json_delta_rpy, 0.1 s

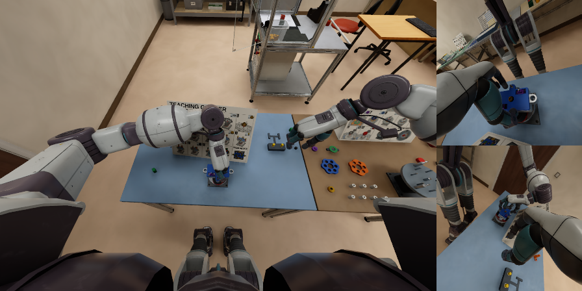R 372 -301 271, -2 -1 -100, 0 100 -1, 21, tips 22 29 154, 22 86 155, 9 54 93. L 336 0 120, 0 -1 -100, 94 35 -1, 40, tips 23 -17 146, 22 -101 148, 9 -54 81. Base. Head 0 60. Camera 99 0 748, 50 0 -87, 0 -100 0

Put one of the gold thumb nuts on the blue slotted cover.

{"right": {"position": {"x": 10.1, "y": 19.0, "z": 6.2}}, "left": {"position": {"x": 0.3, "y": 5.1, "z": 9.2}, "rotation": {"roll": 0.0, "pitch": 0.0, "yaw": 0.7}, "grip": 0.35, "middle": {"middle_x": 0.0, "middle_y": 0.1, "middle_z": 2.1}}}
